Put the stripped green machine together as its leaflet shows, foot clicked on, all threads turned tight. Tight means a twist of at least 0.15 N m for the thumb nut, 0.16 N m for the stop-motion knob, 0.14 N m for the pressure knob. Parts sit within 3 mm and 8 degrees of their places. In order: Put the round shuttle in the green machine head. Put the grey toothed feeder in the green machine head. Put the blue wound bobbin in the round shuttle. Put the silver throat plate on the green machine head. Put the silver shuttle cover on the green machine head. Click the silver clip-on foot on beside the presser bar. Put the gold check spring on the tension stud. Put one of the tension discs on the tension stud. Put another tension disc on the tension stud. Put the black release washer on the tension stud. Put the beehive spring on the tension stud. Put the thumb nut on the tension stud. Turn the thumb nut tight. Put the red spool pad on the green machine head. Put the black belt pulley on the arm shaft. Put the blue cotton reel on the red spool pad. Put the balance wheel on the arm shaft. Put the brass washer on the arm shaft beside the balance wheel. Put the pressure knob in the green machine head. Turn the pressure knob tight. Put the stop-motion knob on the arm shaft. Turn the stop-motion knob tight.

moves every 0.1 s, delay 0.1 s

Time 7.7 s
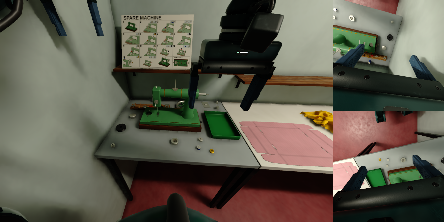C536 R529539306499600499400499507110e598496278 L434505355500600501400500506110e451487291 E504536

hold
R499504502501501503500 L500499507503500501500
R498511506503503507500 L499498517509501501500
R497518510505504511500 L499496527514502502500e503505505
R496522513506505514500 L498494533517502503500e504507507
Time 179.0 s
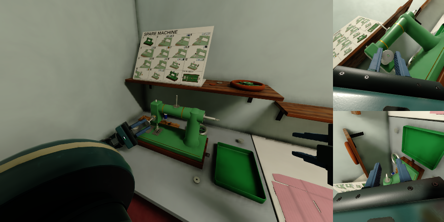C527 R583555306515552584492586449036e615572216 L478574363585465539546586478029e436620270 E544527

hold
L500500501501500500500
L500500503
L501500504
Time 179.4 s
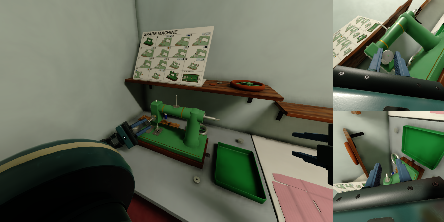C527 R583555306515552584492586449036e615572216 L478575363585465539546586479029e436620271 E544527

L502501505
L502500505
L502500505
L502500504
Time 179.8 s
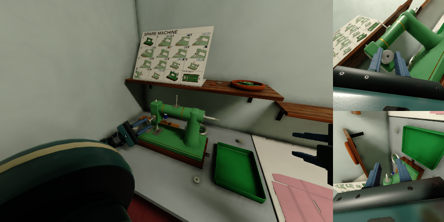C527 R583555306515552584492586449036e615572216 L478575365585465539546586479029e436620273 E544527

L502500505
L502500505
L502500505
L502500505
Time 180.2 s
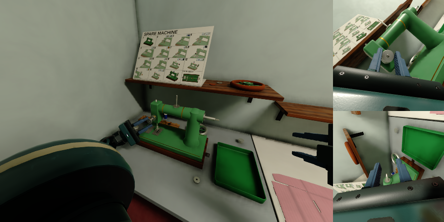C527 R583555306515552584492586449036e615572216 L479575367585465539546586479029e436620275 E544527

L502500505
L502500504
L502500504
L502500505
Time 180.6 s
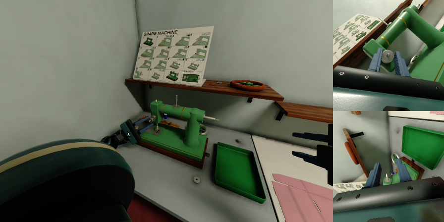C527 R583555306515552584492586449036e615572216 L480575369585465539546586479029e437620277 E544527

L502500505
L502500505
L502500505
L502500505
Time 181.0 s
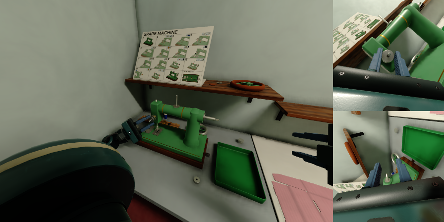C527 R583555306515552584492586449036e615572216 L481575371585465539546586479029e437620279 E544527

L502501504
L502501503
L501500502
hold
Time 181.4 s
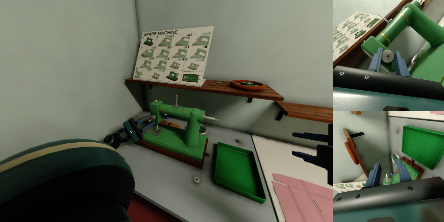C527 R583555306515552584492586449036e615572216 L482575373585464539546586479029e437620280 E544527

hold
hold
L500500500500500500510
L500500500500500500507
hold
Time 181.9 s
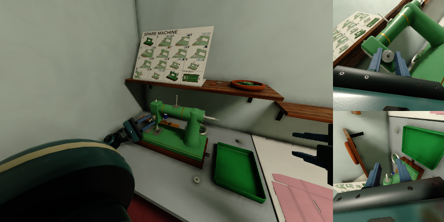C527 R583555306515552584492586449036e615572216 L482575373585465539546586479034e437620281 E544527

hold
hold
hold
L490503491
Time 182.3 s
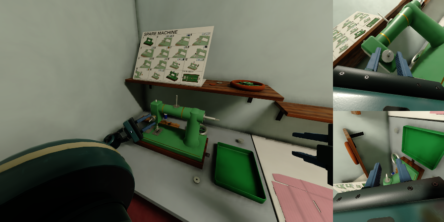C527 R583555306515552584492586449036e615572216 L482575373585465539546586479036e437620281 E544527

L480507485
L479511494495500503500
L485513509489501507500
L489515521486501509500
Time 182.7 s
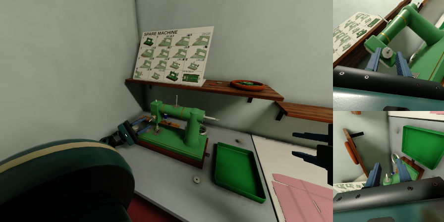C527 R583555306515552584492586449036e615572216 L476577370586467540544586476036e435619276 E544527

L492515526485501510500
L495515529484501510500
L497514531483500511500
L502512532483500510500
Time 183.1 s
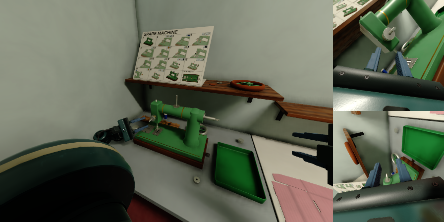C527 R583555306515552584492586449036e615572216 L472583380589488543532584457036e423613284 E544527

L506510532484500510500
L511509533484500509500
L514509533484499509500
L517509533483499509500
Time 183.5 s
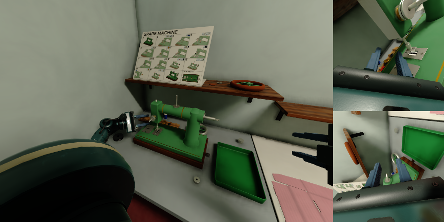C527 R583555306515552584492586449036e615572216 L474588393590511543520575437036e414602298 E544527

L519509531483499509497
L519508529484499509500
L520508526484499510500
L520508522483498510500
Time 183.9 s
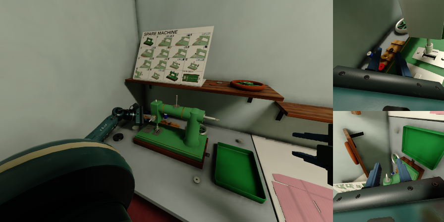C527 R583555306515552584492586449036e615572216 L482591407587532538512560421033e412589315 E544527

L518509518484498509500
L517509515484498509500
L516510512484497510500
L516510509485497511500
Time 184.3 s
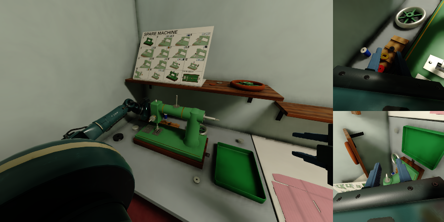C527 R583555306515552584492586449036e615572216 L489595415580552530508541409033e417575329 E544527

L516511506485497511500
L517511505485497510500
L518511503485497510500
L517510502487497510500
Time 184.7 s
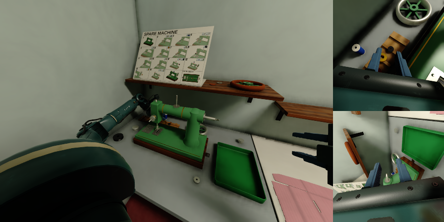C527 R583555306515552584492586449036e615572216 L495600419569569520508520402033e430572339 E544527

L515510500488498510500
L512511500491498508500
L509510500494499505500
L505507500497499502500
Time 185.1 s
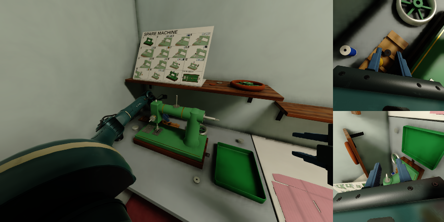C527 R583555306515552584492586449036e615572216 L502605419559580508510503401033e444570344 E544527

hold
L500500500
hold
L500500500
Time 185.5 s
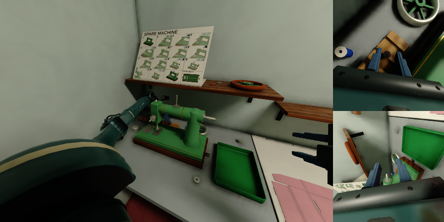C527 R583555306515552584492586449036e615572216 L503606419557582507511501401033e446570345 E544527

L500505500
L501511500500500501500
L502513501
L503512501
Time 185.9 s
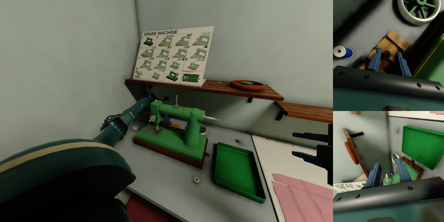C527 R583555306515552584492586449036e615572216 L503608419557582507511501401033e446571345 E544527

L503509500
L502507500
hold
L501501500
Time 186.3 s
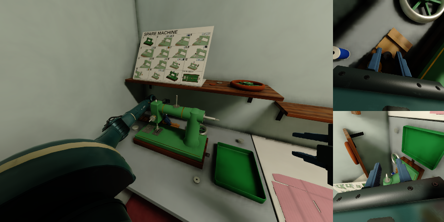C527 R583555306515552584492586449036e615572216 L504613419557582507511501401033e448572345 E544527

hold
L500500500500500500477
hold
hold
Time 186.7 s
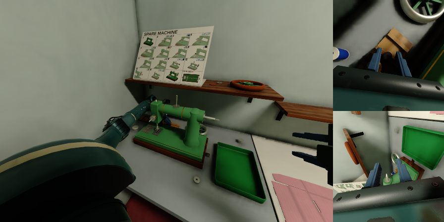C527 R583555306515552584492586449036e615572216 L504613419557582507511501401030e448572345 E544527

hold
hold
hold
hold
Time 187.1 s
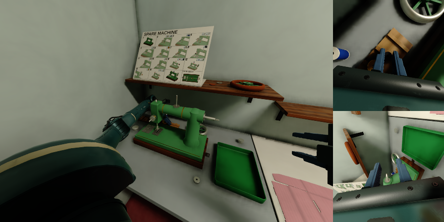C527 R583555306515552584492586449036e615572216 L504613419557582507511501401018e448572345 E544527

hold
L497489500500500499500
L494479500502501498500
L490477499507502495500
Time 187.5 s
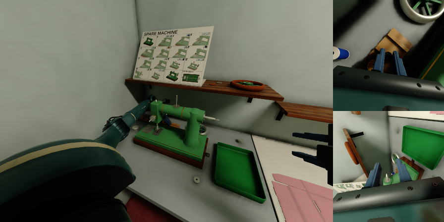C527 R583555306515552584492586449036e615572216 L504613419557582507511501401018e447572345 E544527

L488484498511503491500
L485487497513504489500
L484487496514504489500
L484487495515504489500
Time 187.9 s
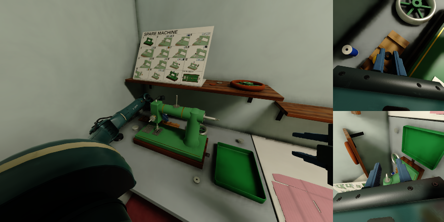C527 R583555306515552584492586449036e615572216 L499604418566574515508514401018e435572341 E544527

L484488494515504490500
L484488492515504491500
L485489490515504491500e471501479
L485491487515504492500e475511475
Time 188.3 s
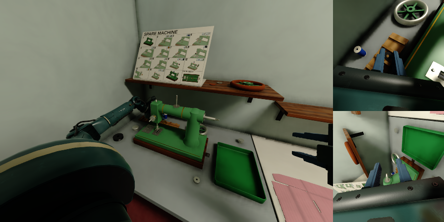C527 R583555306515552584492586449036e615572216 L492598416576559527505535406018e420572333 E544527

L483492483516503492500e478520471
L481492479517502493500
L479492475517501494500
L478492470517501494500
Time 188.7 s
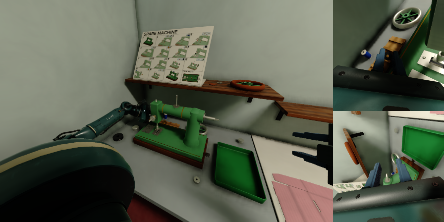C527 R583554306515552584492586449036e615572216 L487594410583545534506553415018e410578321 E544527

L478492467517501494500
L478492463518500495500
L480490461518499496500
L484489459518499496500
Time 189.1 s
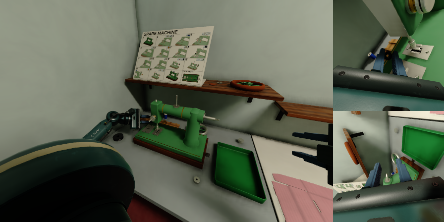C527 R583555306515552584492586449036e615572216 L478591397586528542510572432018e406593301 E544527

L487489457518499495500
L491488458517500495500
L495486458518500496500
L502484461518499496500
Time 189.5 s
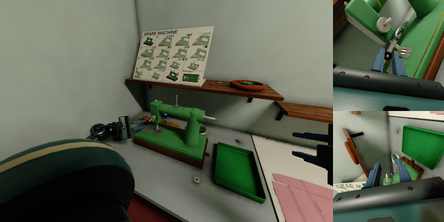C527 R583555306515552584492586449036e615572216 L471586379586511550516587453018e410604279 E544527

L507482463517499495500
L512482472516499495500e531519476
L515482482514499496500e530517487
L515488496510500497500e519512502
